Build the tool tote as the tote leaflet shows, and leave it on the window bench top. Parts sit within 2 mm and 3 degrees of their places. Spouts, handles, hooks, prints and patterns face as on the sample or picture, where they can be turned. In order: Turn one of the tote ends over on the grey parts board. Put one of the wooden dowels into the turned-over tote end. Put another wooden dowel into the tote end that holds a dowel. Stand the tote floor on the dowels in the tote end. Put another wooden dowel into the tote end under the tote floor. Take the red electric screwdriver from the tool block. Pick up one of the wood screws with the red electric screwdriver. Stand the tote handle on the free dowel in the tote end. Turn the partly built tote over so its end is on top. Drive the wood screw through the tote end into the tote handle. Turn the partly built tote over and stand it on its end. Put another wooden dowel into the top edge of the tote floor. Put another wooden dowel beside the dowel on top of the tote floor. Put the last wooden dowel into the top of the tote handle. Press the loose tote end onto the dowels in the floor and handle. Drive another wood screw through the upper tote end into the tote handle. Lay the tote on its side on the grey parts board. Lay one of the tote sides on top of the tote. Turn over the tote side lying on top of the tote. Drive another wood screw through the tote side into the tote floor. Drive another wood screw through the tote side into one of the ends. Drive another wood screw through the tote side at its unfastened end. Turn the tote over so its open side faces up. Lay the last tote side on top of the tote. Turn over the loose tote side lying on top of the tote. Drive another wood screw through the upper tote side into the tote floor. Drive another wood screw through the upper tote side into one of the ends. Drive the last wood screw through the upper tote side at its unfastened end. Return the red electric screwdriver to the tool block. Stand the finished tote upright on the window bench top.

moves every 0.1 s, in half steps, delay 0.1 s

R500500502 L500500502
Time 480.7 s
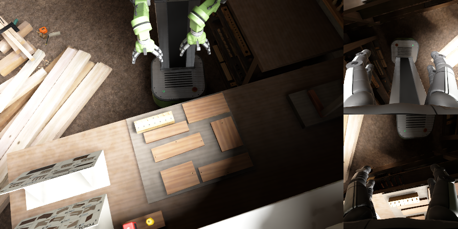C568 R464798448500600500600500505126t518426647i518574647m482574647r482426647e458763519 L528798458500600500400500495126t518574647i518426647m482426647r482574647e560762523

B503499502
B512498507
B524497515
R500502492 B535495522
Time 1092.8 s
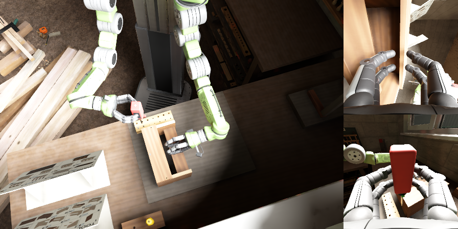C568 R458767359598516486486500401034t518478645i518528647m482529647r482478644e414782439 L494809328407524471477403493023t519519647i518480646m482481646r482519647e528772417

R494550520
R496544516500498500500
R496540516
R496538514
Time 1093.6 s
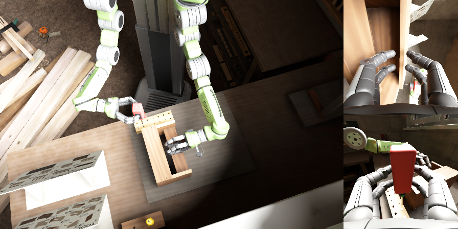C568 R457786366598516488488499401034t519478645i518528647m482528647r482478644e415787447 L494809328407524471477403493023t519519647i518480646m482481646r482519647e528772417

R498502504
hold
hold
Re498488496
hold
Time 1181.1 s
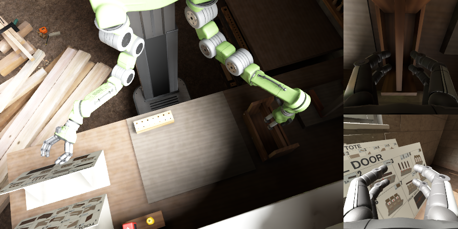C568 R365789313453515413412499547056t519464646i518536647m482536647r482465646e432807429 L621801357501600500595499530045t519530647i518469646m482469647r482529647e573758415

L498432502
L498428502
L498428502e506450492
Re500500500 L498428504e508454492
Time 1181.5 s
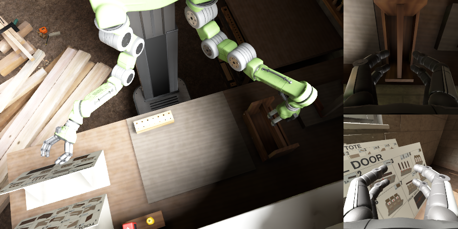C568 R365789313453515413412499547056t519464646i518536647m482536647r482465646e432807429 L621789357501600500595499530050t519533647i518467647m482467647r482532647e574747414

L500444504
L500462502
L498480502
L498492502
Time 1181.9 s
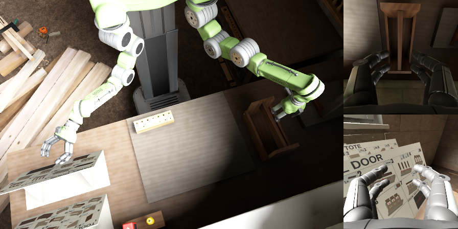C568 R365789313453515413412499547056t519464646i518536647m482536647r482465646e432807429 L621776357501600500595499530050t519533647i518467647m482467647r482532647e575739413

hold
hold
hold
hold
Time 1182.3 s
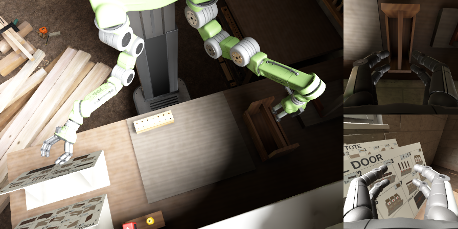C568 R365789313453515413412499547056t519464646i518536647m482536647r482465646e432807429 L621775357501600500595499530050t519533647i518467647m482467647r482532647e575738413

hold
hold
hold
hold
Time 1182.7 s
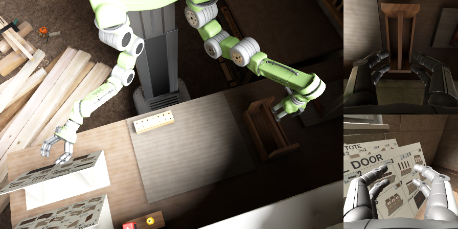C568 R365789313453515413412499547056t519464646i518536647m482536647r482465646e432807429 L621775357501600500595499530050t519533647i518467647m482467647r482532647e575738413

done
